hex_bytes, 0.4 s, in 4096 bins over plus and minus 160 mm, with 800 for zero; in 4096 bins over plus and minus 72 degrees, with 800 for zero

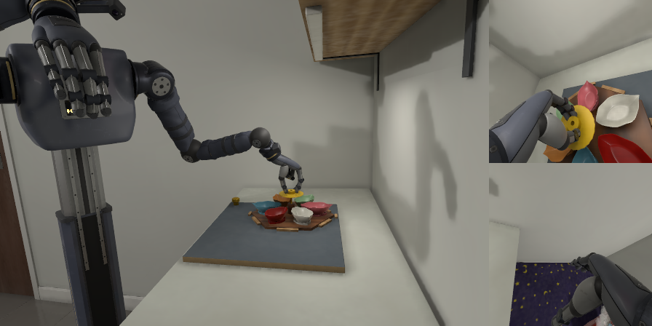R -223 -7 456, 0 100 -1, 63 0 -77, 96, tips 15 -12 123, 21 106 124, 4 106 125, -13 107 122, -28 104 102. L 151 313 1090, 0 100 0, -96 0 -29, 21, tips 15 -27 124, 24 -63 126, 6 -64 125, -10 -43 56, -22 -42 51. Base. Camera 1250, -1 19 98, 100 6 0

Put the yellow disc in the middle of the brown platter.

80080080080080080000080080080080080080080080080080080080080080080082281C8D3800800800EE47EC801808800800800800800800800800800800800800800800800
